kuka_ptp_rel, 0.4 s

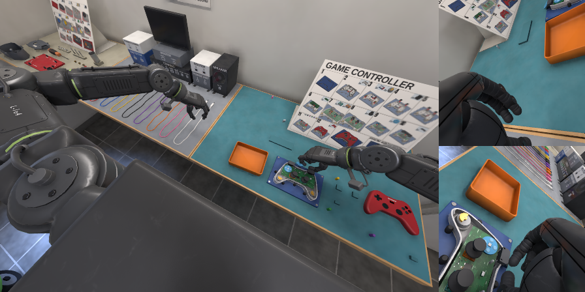R joints 91 55 -115 109 106 -35 -39, 454 -143 69, 1 0 -100, 19 98 0, 2, tips 15 28 91, 15 49 92, 5 36 62, -8 34 55, -18 33 50. L joints 92 86 -106 118 98 -43 -25, 430 303 122, 0 0 -100, -64 77 0, 25, tips 12 -20 105, 20 -58 105, 5 -58 105, -8 -34 55, -18 -33 50. Torso joints 762. Base. Head 29 59. Camera 113 34 567, 45 25 -86, 48 -88 0

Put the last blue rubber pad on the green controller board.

R: PTP_REL {A1 -4.38, A2 -6.25, A3 4.18, A4 -12.65, A5 10.12, A6 -4.86, A7 -14.13}
R: GRIP(24.4)
R: SET_thumb({thumb_x -1.5, thumb_y -9.1, thumb_z 0.0})
R: SET_index({index_x -0.9, index_y 9.3, index_z 0.7})
L: PTP_REL {A1 0.10, A2 0.05, A3 0.08, A4 0.05, A5 0.05, A6 -0.15, A7 0.04}
SET_torso({t1 -0.9})
